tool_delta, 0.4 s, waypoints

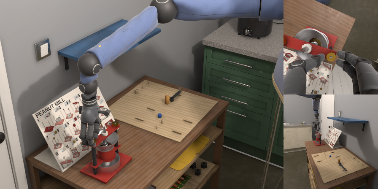R -223 1120 1534, 0 100 -1, -30 0 -95, 35, tips 0 -29 177, 15 28 178, -15 28 178. Base. Camera 2129, -1 51 86, 100 1 0

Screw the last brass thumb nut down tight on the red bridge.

R498501500501500403500t500500500i500500500m500501500 B500500500
